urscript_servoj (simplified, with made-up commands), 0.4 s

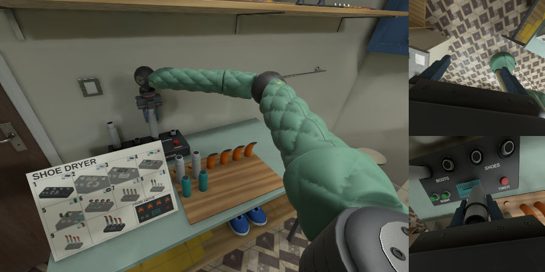R joints 96 43 -94 84 -90 86 -130, 920 -292 255, 8 -1 -100, -17 -99 0, 40. L joints 20 117 -7 102 118 -98 8, 528 693 539, 0 0 -100, 0 -100 0, 110. Torso joints 681. Base. Head -35 33. Camera 134 -49 660, 68 -49 -54, -58 -81 1
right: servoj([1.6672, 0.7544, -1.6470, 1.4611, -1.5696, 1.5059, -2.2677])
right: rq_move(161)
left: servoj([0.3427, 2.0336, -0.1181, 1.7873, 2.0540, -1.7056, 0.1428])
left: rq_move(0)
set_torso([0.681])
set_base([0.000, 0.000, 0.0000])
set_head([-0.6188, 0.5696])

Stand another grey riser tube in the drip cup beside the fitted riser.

right: servoj([1.6506, 0.5491, -1.6378, 1.1648, -1.5681, 1.4986, -2.3579])
right: rq_move(187)
left: servoj([0.3455, 2.0349, -0.1177, 1.7889, 2.0561, -1.7068, 0.1445])
set_torso([0.680])
set_base([0.000, 0.000, 0.0005])
set_head([-0.6177, 0.5697])
